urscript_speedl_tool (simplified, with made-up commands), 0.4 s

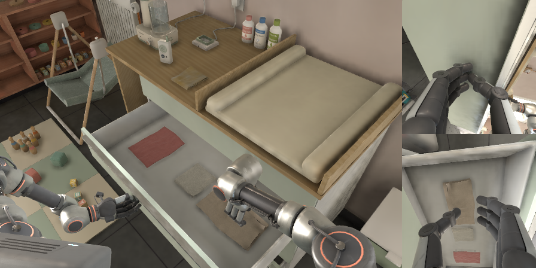R 107 893 521, 4 100 3, -74 5 -67, 30, tips 0 -25 145, 23 23 147, 0 23 147, -23 23 146. L -300 1022 656, 83 27 48, 23 -96 13, 0, tips 0 7 145, 23 -2 146, 0 -8 148, -23 -5 146. Base. Camera 1639, -3 71 71, 100 4 0

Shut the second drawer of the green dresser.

right: speedl(in_tool([0.000, 0.000, 0.000, 0.00, 0.00, 0.00]), a=5)
right: rq_move(192)
right: set_thumb([0.000, 0.000, 0.000])
right: set_index([0.000, 0.000, 0.000])
right: set_middle([0.000, 0.000, 0.000])
right: set_ring([0.000, 0.000, 0.000])
left: speedl(in_tool([0.049, 0.059, 0.215, -0.04, 0.14, -0.02]), a=5)
left: rq_move(255)
left: set_thumb([0.000, 0.000, 0.000])
left: set_index([0.000, 0.000, 0.000])
left: set_middle([0.000, 0.000, 0.000])
left: set_ring([0.000, 0.000, 0.000])
set_base([0.000, 0.000, 0.000])
